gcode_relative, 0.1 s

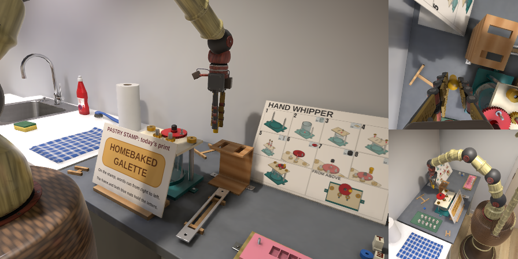R 695 -98 180, 1 0 -100, -96 -28 -1, 21. Base. Camera -62 -515 448, 78 53 -33, 57 -82 3

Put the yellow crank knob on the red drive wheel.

G91 G1 X-19.9 Y7.2 Z13.3 A-0.1 B0.0 C-2.8 S0.2
